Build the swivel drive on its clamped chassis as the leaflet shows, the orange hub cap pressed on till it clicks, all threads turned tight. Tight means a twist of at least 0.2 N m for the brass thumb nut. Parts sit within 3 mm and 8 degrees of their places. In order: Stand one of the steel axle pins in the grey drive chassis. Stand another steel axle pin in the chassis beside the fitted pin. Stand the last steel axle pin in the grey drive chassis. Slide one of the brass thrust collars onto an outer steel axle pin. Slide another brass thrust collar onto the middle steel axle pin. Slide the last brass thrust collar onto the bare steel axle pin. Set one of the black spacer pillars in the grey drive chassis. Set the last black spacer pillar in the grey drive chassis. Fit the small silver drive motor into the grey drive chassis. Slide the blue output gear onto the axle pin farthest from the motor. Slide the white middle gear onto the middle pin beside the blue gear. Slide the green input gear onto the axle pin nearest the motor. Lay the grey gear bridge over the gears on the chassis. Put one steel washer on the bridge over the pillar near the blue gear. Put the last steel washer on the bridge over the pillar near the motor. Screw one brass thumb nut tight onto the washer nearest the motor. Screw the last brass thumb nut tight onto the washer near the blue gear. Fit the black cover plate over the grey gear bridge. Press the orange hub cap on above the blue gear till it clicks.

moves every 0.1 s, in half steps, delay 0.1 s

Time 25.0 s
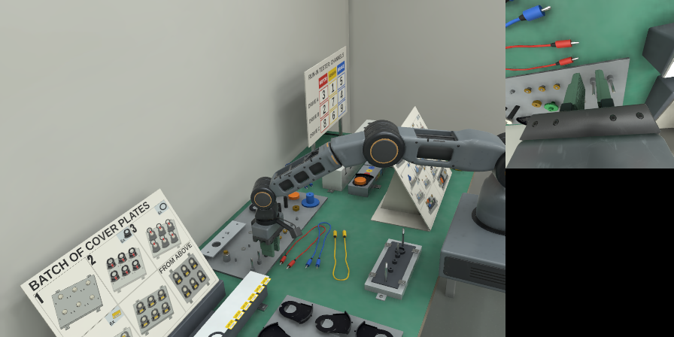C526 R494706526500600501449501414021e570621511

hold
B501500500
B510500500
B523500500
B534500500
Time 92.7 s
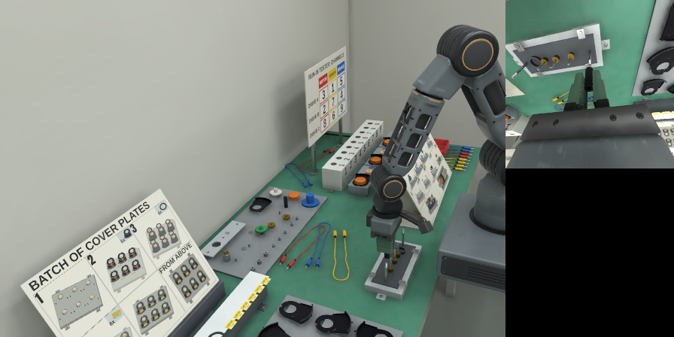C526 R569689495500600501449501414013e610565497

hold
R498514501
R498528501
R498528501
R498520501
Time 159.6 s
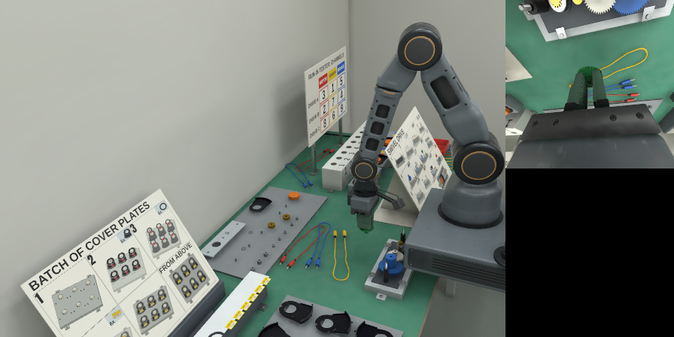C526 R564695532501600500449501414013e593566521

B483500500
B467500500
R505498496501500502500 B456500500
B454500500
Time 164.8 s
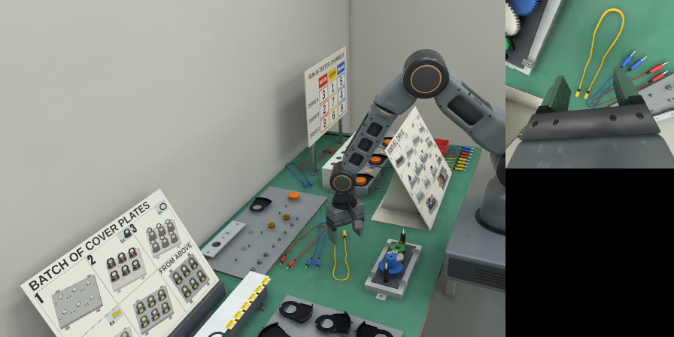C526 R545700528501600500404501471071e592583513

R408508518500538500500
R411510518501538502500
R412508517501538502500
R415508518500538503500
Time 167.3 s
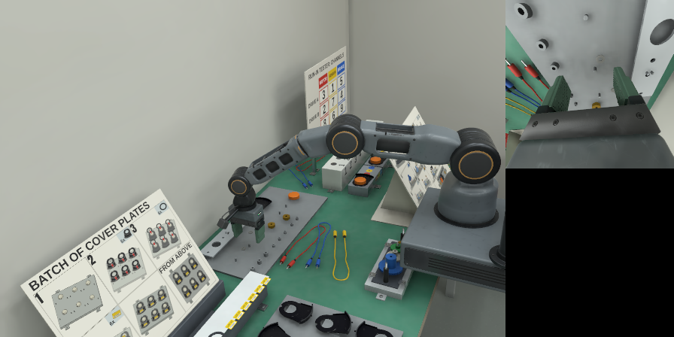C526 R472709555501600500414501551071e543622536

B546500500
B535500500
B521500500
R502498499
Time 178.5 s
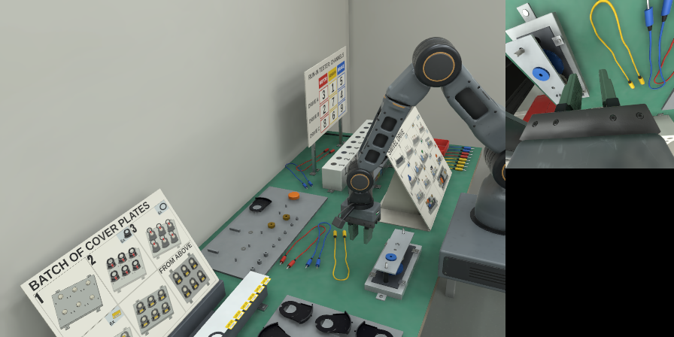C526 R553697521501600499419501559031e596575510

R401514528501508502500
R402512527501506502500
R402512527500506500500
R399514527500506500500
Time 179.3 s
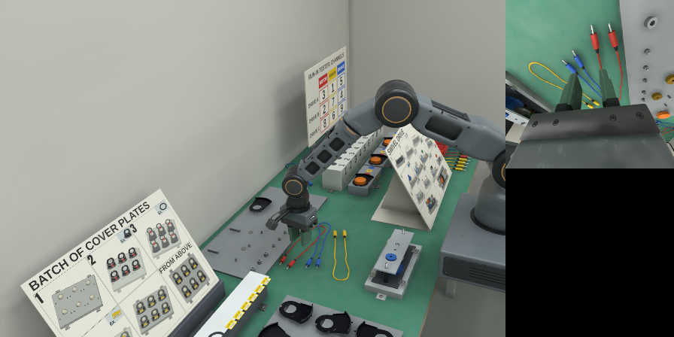C526 R512703533501600500426501567031e577602516

R423522521501508502500
R438532517500506500500
R460540513500504500500
R478542507
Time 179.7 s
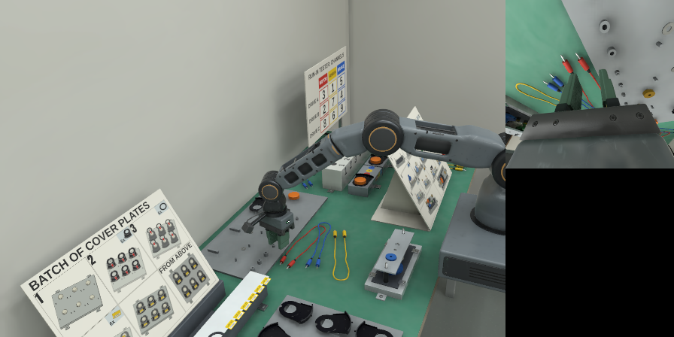C526 R499709537502600500429501570031e571621518

R490534503500502503500
R496524501
R498512501
hold
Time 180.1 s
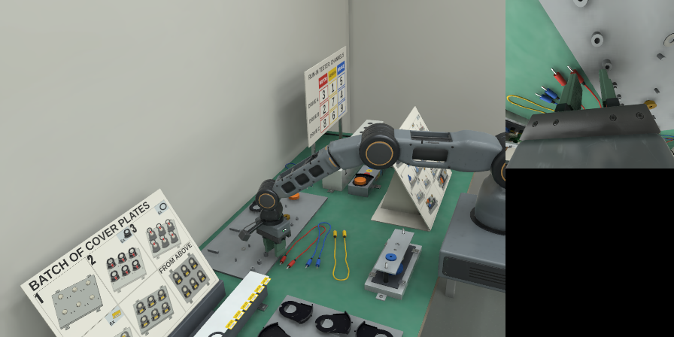C526 R497715537501600500430501571031e570627518

R500500500
hold
B501500500
B509500500
B524500500
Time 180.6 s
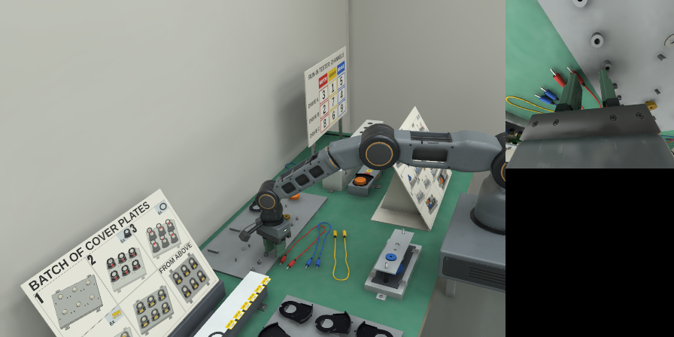C526 R497715538500600500430500571031e569626519

B540500500
B550500500
B552500500
B546500500
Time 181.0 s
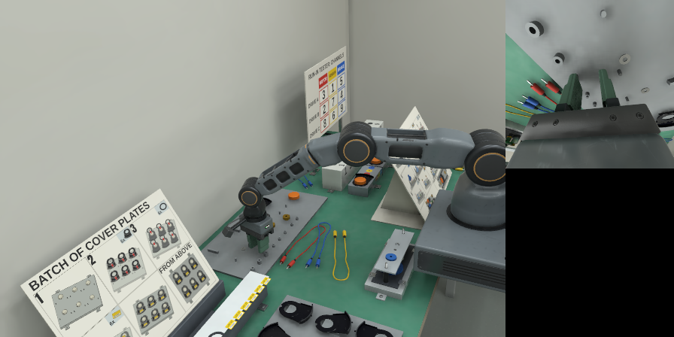C526 R480715548501600500430501571031e552626528

B532500500
B515500500
hold
hold
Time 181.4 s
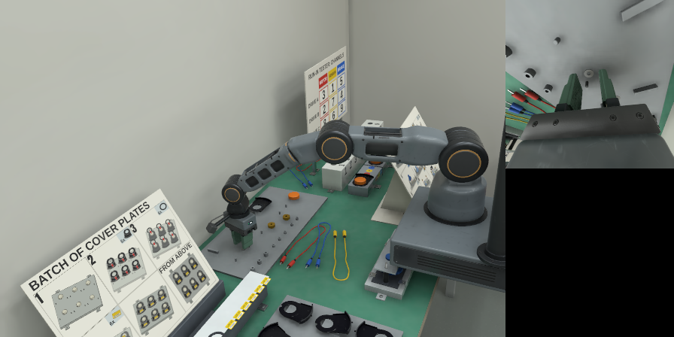C526 R472715552501600500430501571031e545627533

hold
hold
hold
hold
hold
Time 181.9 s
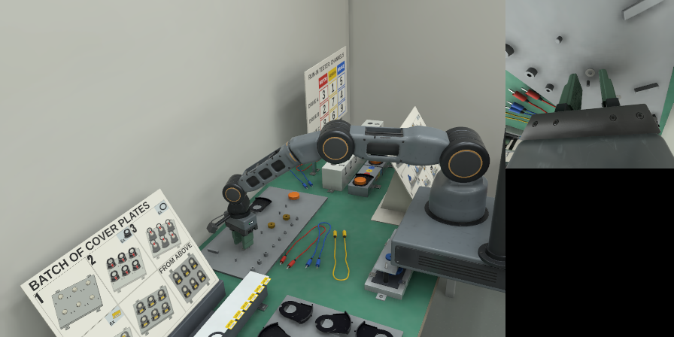C526 R473715552501600500430501571031e545626533

hold
R500510500
R500520503
R500524503
R498518501
R500510500
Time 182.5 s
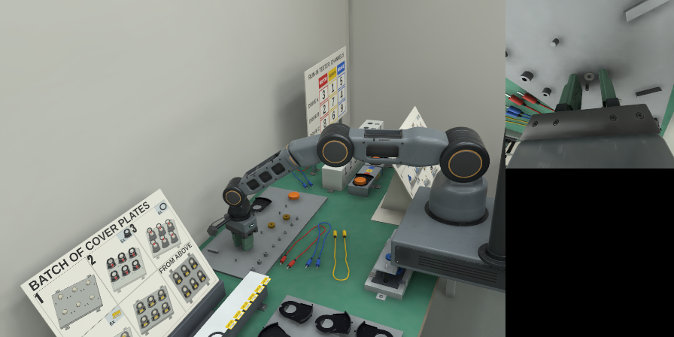C526 R473719552501600500430501571031e545630533

hold
hold
R500500500500500500476
hold
hold
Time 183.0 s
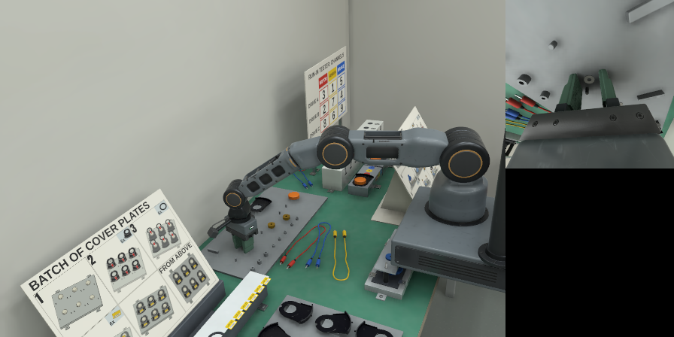C526 R472719552501600500430501571031e545631533

hold
hold
hold
hold
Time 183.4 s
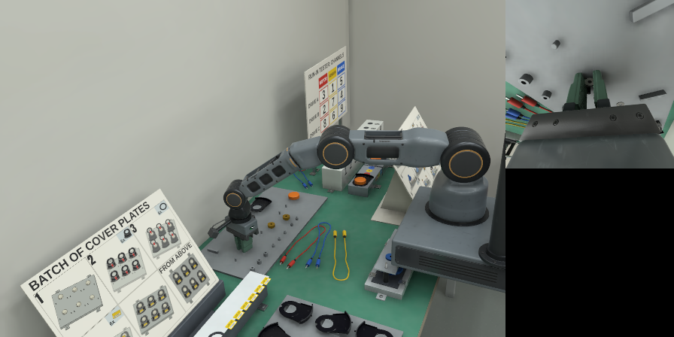C526 R473719552501600500430501571014e545630533

hold
R497502502501500502500
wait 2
R498486501500500500500
R502468499
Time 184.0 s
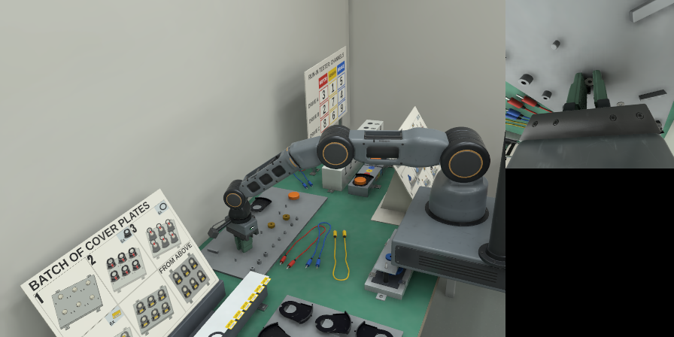C526 R473719552501600500430501571014e545629533

R508444494500496500500
R521432489500492500500
R546434475500488500500
R574450458499482498500
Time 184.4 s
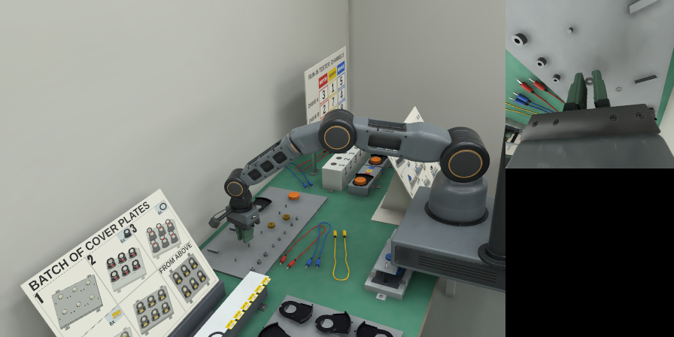C526 R478706549500600500426500568014e548613531

R591466448499480498500
R595480447499482498500
R600484446500482497500
R600486446502484499500
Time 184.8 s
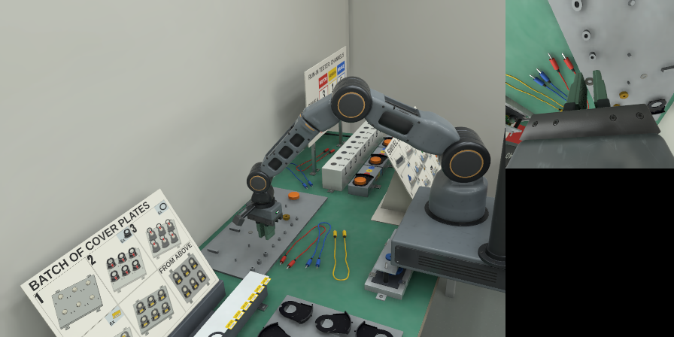C526 R497701538501600500418501557014e556592526

R597486446500484500500
R599486445499484498500
R598486447499484498500
R597486446499484498500
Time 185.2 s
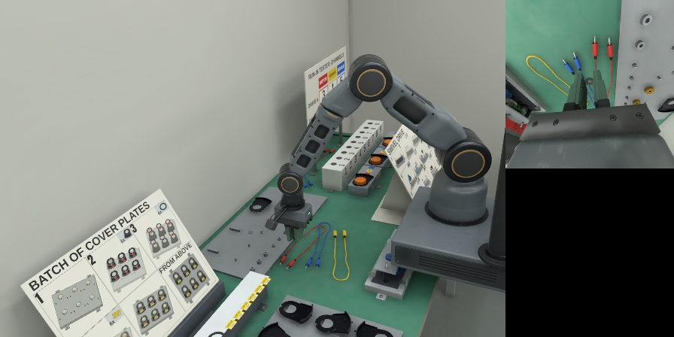C526 R518698526501600500412501547014e566579520

R597486446499484498500
R592488449500484500500
R582490455500484500500
R572490460499484498500
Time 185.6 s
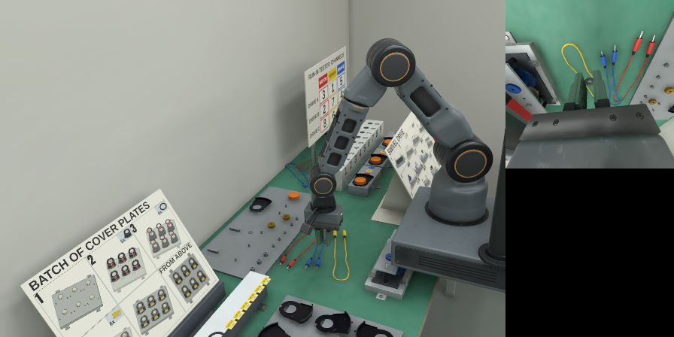C526 R537695515500600500407500536014e577570514

R557498469500484497500
R543508477500486497500
R525516486500492500500
R510518493
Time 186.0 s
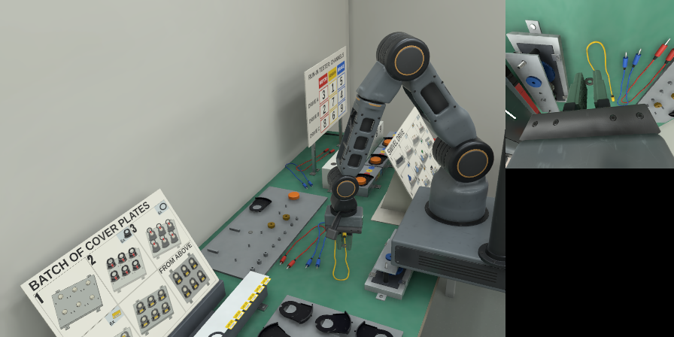C526 R546696509501600500404501527014e580569511

R502512499
hold
hold
R500500500 B499500500
B490500500
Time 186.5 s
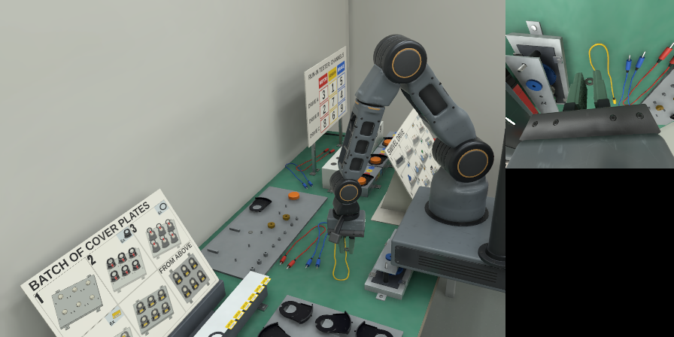C526 R547698509501600500404501527014e579569511

B475500500
B460500500
B451500500
B451500500
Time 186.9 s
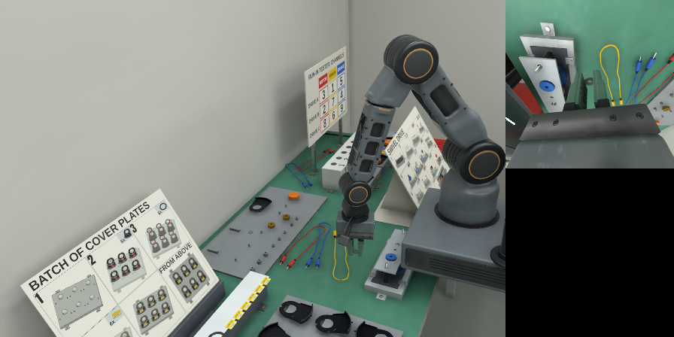C526 R557698503501600500404501527014e591569503

B459500499
B473500499
hold
hold
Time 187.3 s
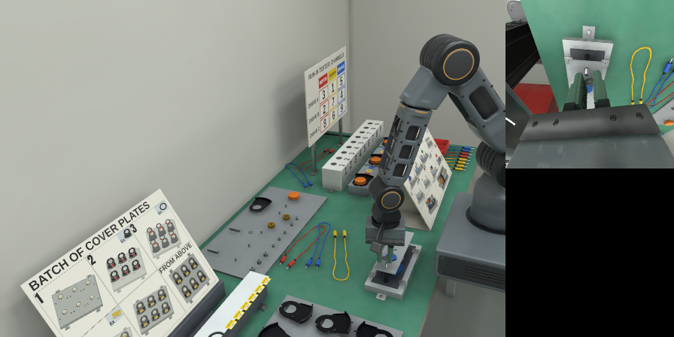C526 R570697495501600500404501527014e602569497

R497502502499500498500
hold
hold
hold
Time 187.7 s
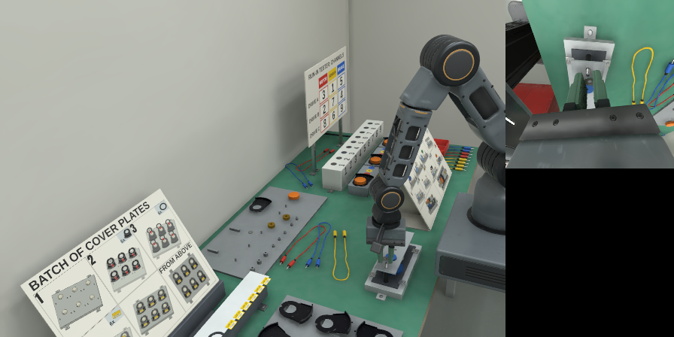C526 R570698496501600500404501527014e601570497

hold
hold
hold
R501504494
R501508489
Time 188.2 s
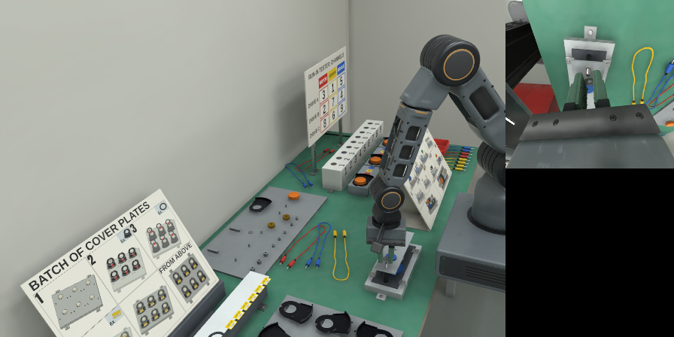C526 R570698496501600500404501527014e601570497

R501508492
hold
R500506500
R500510500
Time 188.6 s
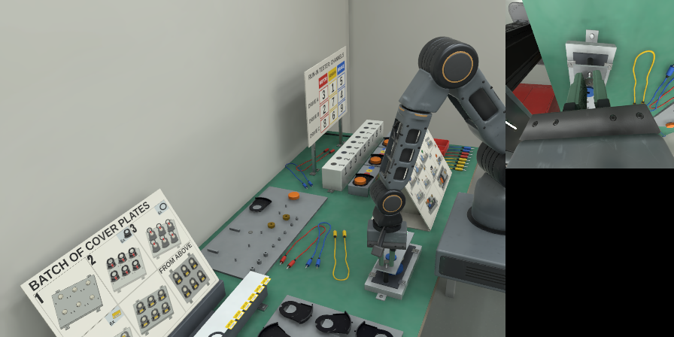C526 R570699494501600500404501527014e600571496

R500508500
R500504500
hold
hold
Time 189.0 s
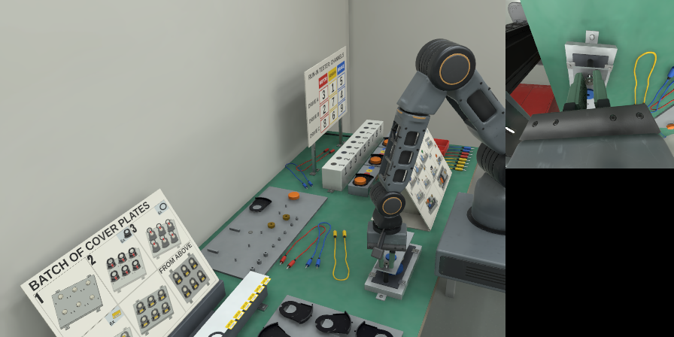C526 R570701494502600500404501527014e599571496

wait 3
R500508500
R500514500
R500516500
R500514500
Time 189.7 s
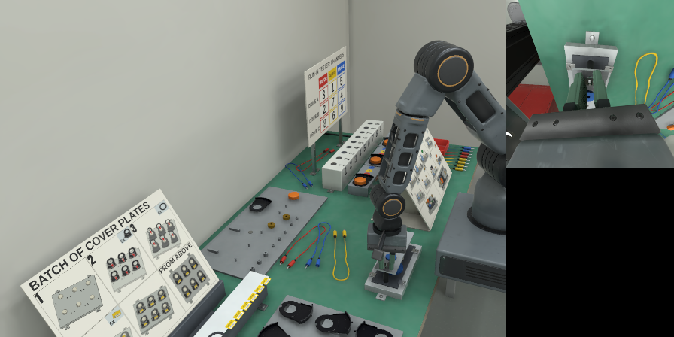C526 R570703494502600500404501527014e597573496

hold
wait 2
R501502502500500500510
R500502500500500500509
R500502500
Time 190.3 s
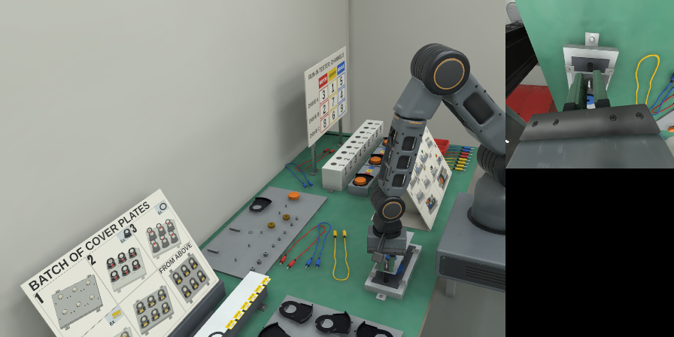C526 R570704494501600500404501527014e596573496

hold
hold
hold
hold
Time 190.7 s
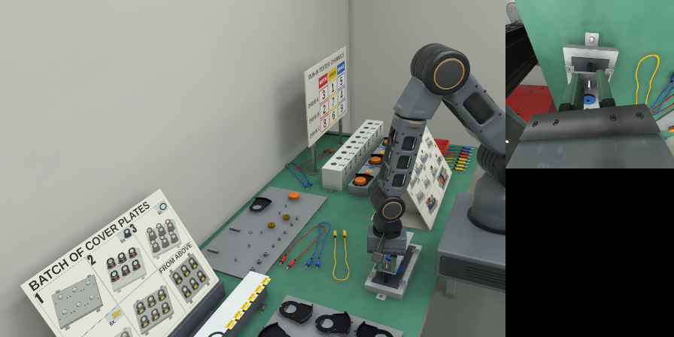C526 R570704494501600500404501527023e596573496

hold
R501486502
R498470504500498500508
R485454514500490500500
R472450526500480500500
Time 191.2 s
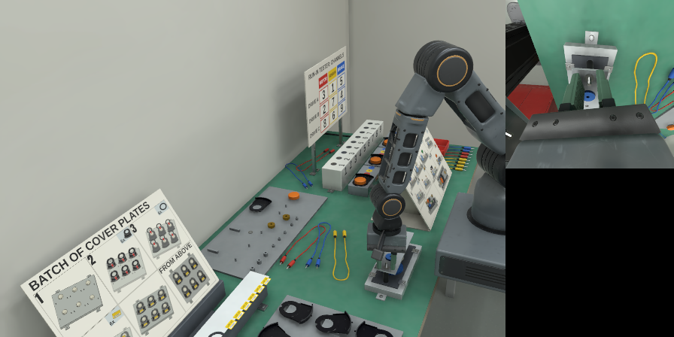C526 R569700495501600500403501525023e601570497

R453468544500472500500
R437492559500468500500
R427510569500466500500
R422518573500468500500
